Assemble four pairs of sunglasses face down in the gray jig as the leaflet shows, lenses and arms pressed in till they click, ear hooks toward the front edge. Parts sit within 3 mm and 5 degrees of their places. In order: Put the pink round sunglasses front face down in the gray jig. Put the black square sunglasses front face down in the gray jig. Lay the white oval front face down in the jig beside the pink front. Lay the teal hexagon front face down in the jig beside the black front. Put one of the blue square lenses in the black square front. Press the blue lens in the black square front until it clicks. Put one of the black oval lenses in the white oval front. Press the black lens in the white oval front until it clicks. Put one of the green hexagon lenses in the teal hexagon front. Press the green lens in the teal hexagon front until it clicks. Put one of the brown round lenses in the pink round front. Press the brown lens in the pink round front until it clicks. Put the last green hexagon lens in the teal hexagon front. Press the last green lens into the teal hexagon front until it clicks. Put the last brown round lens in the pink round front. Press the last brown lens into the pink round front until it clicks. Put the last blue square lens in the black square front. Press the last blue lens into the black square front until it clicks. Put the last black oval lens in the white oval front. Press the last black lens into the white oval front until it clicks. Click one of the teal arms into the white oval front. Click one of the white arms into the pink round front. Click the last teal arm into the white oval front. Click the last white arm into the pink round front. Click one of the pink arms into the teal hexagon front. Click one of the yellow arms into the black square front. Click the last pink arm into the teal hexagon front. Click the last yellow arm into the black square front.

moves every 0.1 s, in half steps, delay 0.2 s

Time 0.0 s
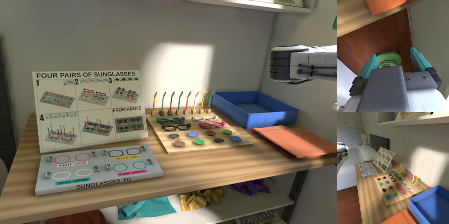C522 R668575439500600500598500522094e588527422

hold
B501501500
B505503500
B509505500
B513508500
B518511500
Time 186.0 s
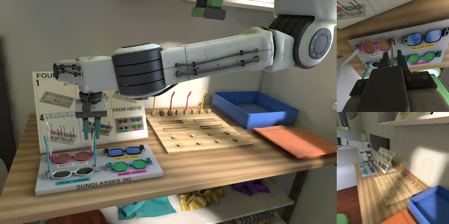C522 R447606436500600499594500535025e492529370

R492430521
R501416528
R522422536e491454509
R547444543e495462505
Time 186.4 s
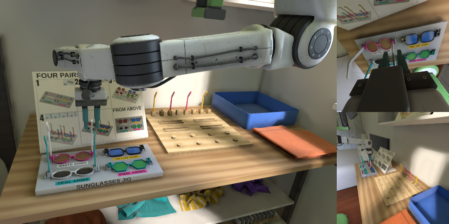C522 R446593441500600499594500535025e490523372

R572472548
R590494550500500500500
R596500549
R596502549502500500500e496500515
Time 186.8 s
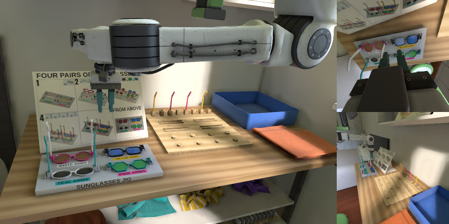C522 R461585450499600499594501535025e489519374

R594502549
R594502549
R596502549502502500500
R596500549e491508545
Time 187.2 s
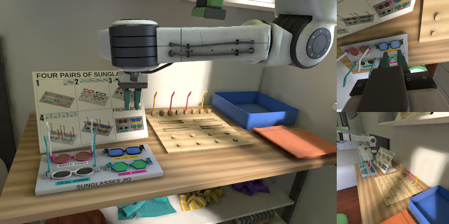C522 R482586461499600500593501536025e488519379

R594500549e490504553
R589502556e489504566
R582502567e495532579
R568502579e500542591
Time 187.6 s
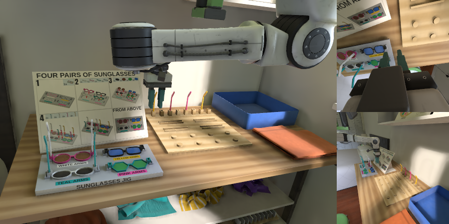C522 R502586472499600501594501535025e486521391

R549502591502502500500
R530502601
R516502605
R508502608502500500500e517496597
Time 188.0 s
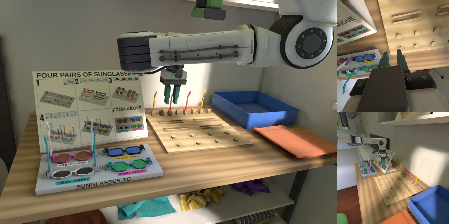C522 R514587491499600501594501534025e487527412

R505500608e523492596
R500500607e529494593
R498502607502502502500e535496591
R499500609e541492590
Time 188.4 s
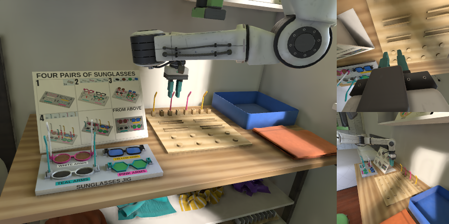C522 R516587514500600501594500534025e493526434

R499500609e549490591
R498500603504500502500
R498502591
R498506571
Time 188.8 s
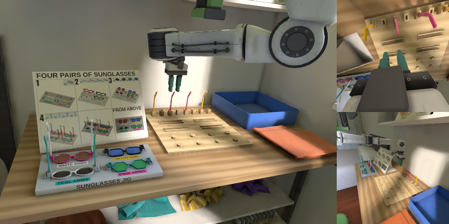C522 R516587537499600502594500533025e504525454

R497508545
R497508523
R497506508
hold
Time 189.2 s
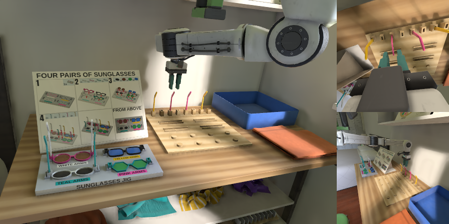C522 R516589548499600503594500533025e512525464

R498500500
hold
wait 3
R498514502500500498500
R498530504498500498500
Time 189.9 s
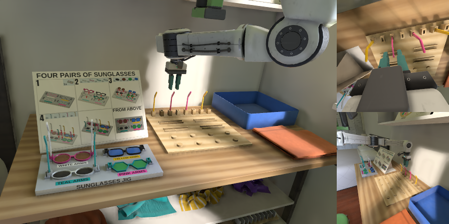C522 R516590548499600503594500533025e513525464

R498548504
R500560502
R500566500
R500562500e515524506
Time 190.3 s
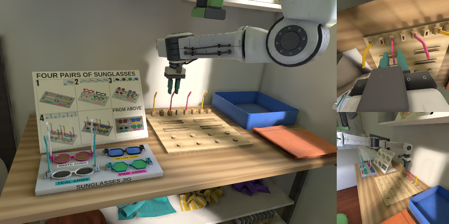C522 R516599549500600502594500533025e516530466

R500546500
R500530500
R500514500
R500502500
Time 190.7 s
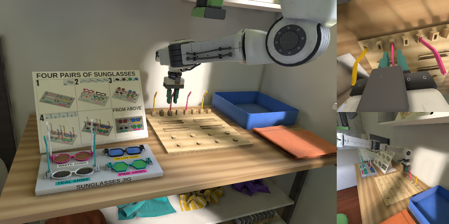C522 R516610549500600502594500533025e519535467

hold
hold
hold
R500500500500500500475
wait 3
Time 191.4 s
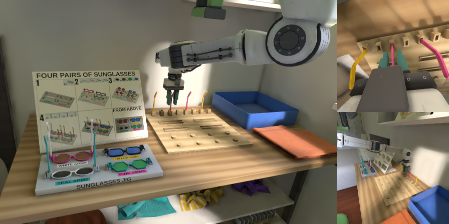C522 R516611549499600502594500533025e519535467

hold
hold
R500496500
R500486500
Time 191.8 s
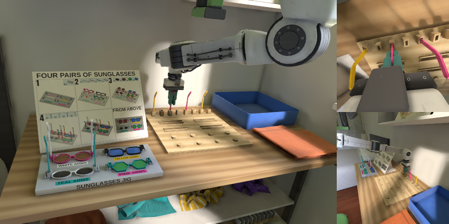C522 R516611549499600502594500533008e519535467

R500474498
R500460498
R499452494
R501456472
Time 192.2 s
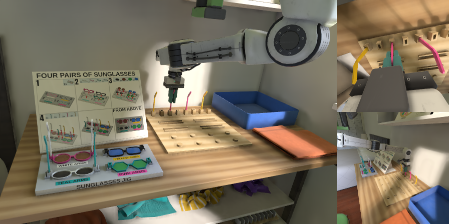C522 R516606549499600503594500533008e517533466

R500468446
R499484420e437498425
R501494401498500498500e435500409
R501500391e440506400
